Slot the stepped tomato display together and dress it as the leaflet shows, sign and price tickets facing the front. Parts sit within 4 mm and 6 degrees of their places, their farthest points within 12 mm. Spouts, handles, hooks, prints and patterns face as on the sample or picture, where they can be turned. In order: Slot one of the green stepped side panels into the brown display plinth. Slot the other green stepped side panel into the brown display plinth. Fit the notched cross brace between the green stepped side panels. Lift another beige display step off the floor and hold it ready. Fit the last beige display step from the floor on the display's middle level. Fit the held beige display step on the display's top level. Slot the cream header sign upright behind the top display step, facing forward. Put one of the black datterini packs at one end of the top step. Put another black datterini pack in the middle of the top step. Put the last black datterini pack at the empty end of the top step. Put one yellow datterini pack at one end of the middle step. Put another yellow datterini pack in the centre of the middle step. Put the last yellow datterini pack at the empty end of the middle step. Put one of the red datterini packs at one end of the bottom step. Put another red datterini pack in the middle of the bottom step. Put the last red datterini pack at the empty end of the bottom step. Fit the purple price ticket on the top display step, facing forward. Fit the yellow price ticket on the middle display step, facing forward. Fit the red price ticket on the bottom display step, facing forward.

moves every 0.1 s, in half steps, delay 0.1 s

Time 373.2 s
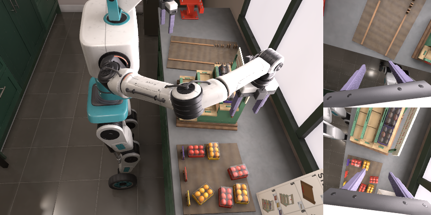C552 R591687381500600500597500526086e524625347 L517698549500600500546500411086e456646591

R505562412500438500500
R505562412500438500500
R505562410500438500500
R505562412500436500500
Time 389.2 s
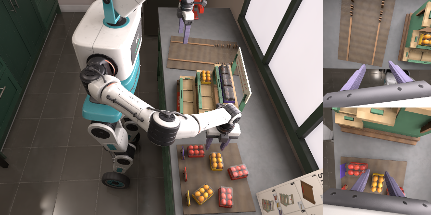C552 R571738373499600500600501498056e510644340 L540699527500600500521500402086e492646583

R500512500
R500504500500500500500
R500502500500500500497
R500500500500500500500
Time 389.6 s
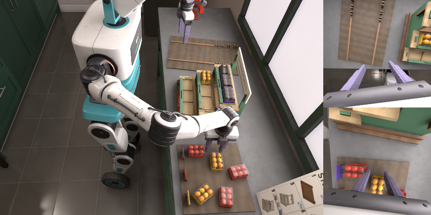C552 R571741373500600500600500498049e510644340 L540698528500600500521500402086e492646583

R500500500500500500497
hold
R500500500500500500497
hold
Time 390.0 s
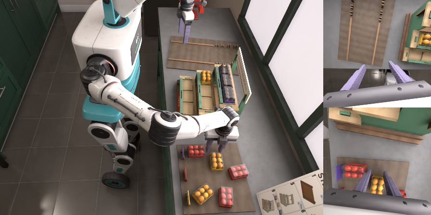C552 R571741373500600500600500498043e510644340 L540698528500600500521500402086e492647583

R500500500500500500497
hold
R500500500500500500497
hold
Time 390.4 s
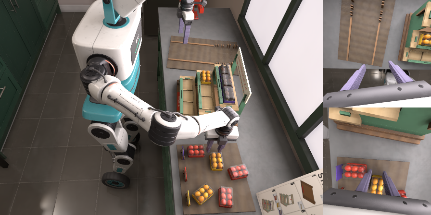C552 R571741373500600500600500498037e510644340 L540699528500600500521500402086e492647583

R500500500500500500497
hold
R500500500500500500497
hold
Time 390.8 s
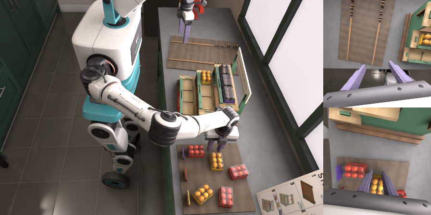C552 R571741373500600500600500498031e510644340 L540699528500600500521500402086e492647583

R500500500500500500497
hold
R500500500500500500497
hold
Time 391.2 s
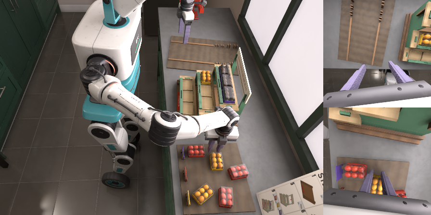C552 R571741373500600500600500498025e510644340 L540699528500600500521500402086e492647583

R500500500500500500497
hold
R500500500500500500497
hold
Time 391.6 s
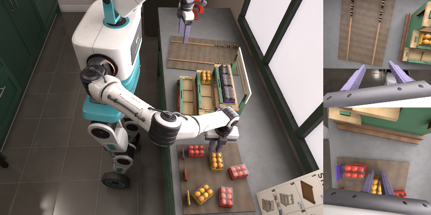C552 R571741373500600500600500498019e510644340 L540699528500600500521500402086e492647583

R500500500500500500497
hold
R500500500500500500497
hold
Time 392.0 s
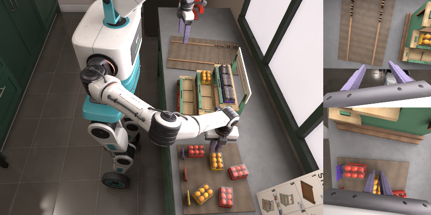C552 R571741373500600500600500498013e510644340 L540699528500600500521500402086e492647583

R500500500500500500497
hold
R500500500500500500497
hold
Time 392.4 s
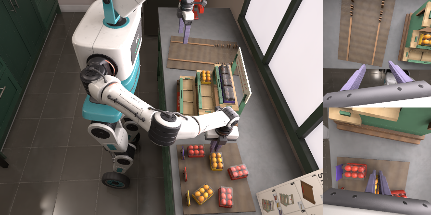C552 R571741373500600500600500498005e510644340 L540699528500600500521500402086e492647583

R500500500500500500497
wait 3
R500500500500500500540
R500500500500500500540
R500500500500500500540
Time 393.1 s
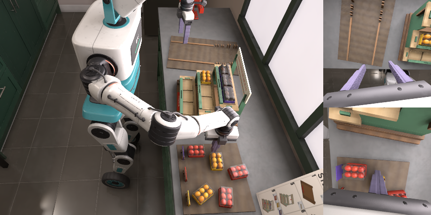C552 R571741373500600500600500498000e510644340 L540699528500600500521500402086e492647583

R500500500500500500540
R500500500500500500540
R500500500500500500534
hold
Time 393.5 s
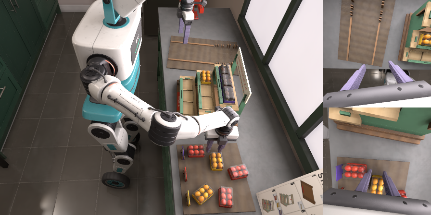C552 R571741373500600500600500498057e510644340 L540699528500600500521500402086e492647583

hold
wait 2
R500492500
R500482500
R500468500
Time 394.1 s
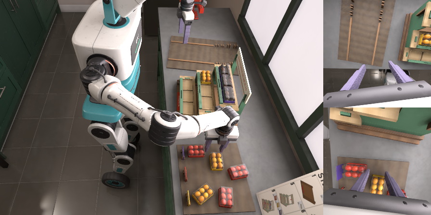C552 R571739373500600500600500498057e510643340 L540699528500600500521500402086e492647583

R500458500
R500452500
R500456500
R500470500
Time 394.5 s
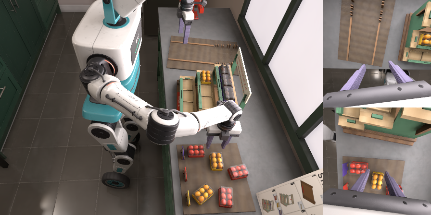C552 R571729373500600500600500498057e508639339 L540699528500600500521500402086e492646583

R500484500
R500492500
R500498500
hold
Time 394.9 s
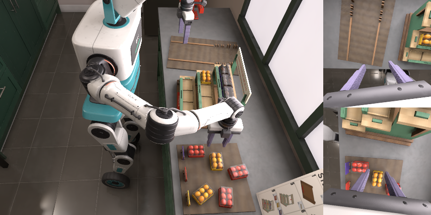C552 R571727373500600500600500498057e508638339 L540699528500600500521500402086e492647583

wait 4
R503500487
R505498472500500500507
R506498457
R508500446
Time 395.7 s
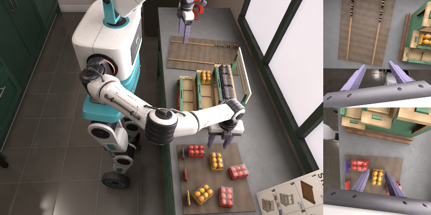C552 R572727370500600500600500498057e507638338 L540699528500600500521500402086e492647583

R505502453
R503502468
R502500485
R501500496
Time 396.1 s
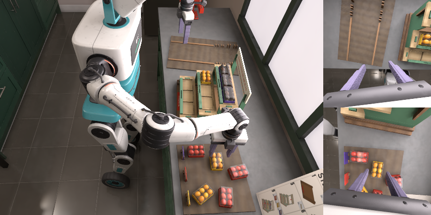C552 R573727360500600500600500498064e505639335 L540698527500600500521500402086e492647583

hold
hold
hold
R501508502
R501520502
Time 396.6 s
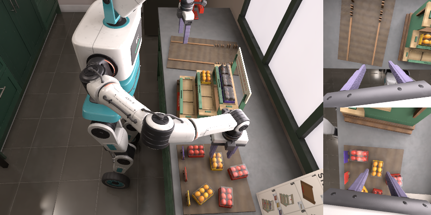C552 R573728360500600500600500498064e505640335 L540698528500600500521500402086e492647583

R500538500
R500550500
R500548500500502500500
R500538500500502500497
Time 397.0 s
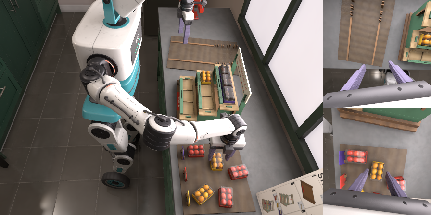C552 R573737360500600500600500497064e506644336 L540699527500600500521500402086e492647583

R500524500
R500512500500500500496
hold
hold
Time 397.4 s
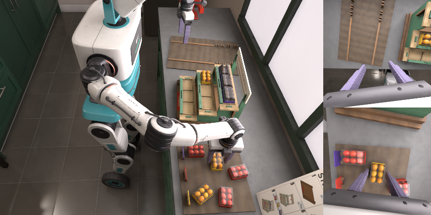C552 R573741360500600500600500497060e507646337 L540698528500600500521500402086e492646583

R501500502500500500497
hold
R500500500500500500497
hold
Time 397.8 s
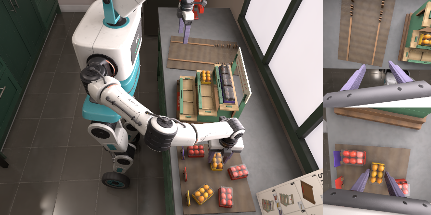C552 R573741360500600500600500497054e507646337 L540699528500600500521500402086e492647583

R500500500500500500497
hold
R500500500500500500497
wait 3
R500494500
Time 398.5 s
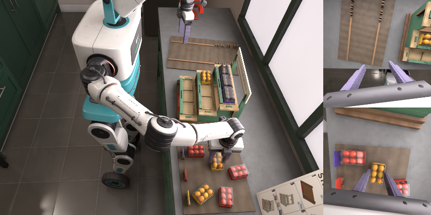C552 R573741360500600500600500497050e507646337 L540699528500600500521500402086e492647583

R500484500
R499464504e495476497
R495448512
R485436527
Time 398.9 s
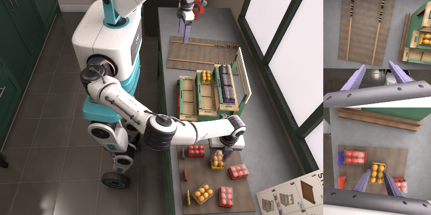C552 R573733361500600500600500497050e506642336 L540699528500600500521500402086e492647583

R475432542
R469436559
R465442574
R463448583
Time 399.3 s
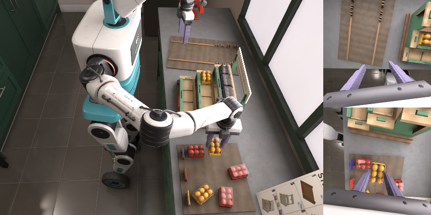C552 R566719374500600500600500497050e504634336 L540698527500600500521500402086e492647583

R466454586
R472456591
R478458593500502500500e526466540
R483466596e530468548
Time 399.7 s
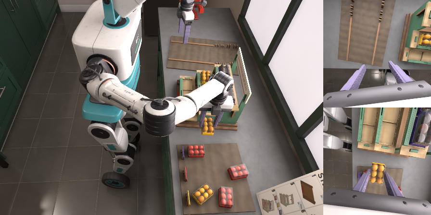C552 R560709394500600499600500496050e508627342 L540698527500600501521500402086e492646583

R490474598e535478557
R497484601
R504492603502502501500
R513498604
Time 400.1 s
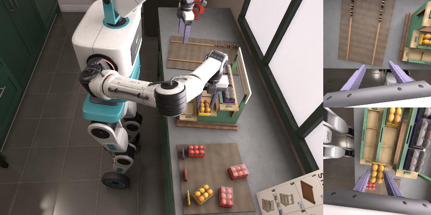C552 R559705416500600499600500495050e516624356 L540699528500600501521501402086e492647583

R520502602
R526506599
R528508594
R528510577
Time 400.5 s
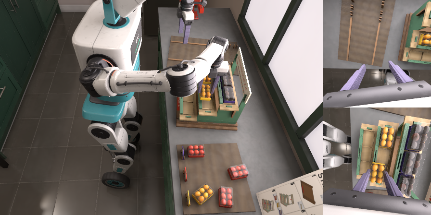C552 R564706438499600500600501495050e524626376 L540698528500600501521501402086e492647583

R523512558
R516510535501502498500
R509508518
hold
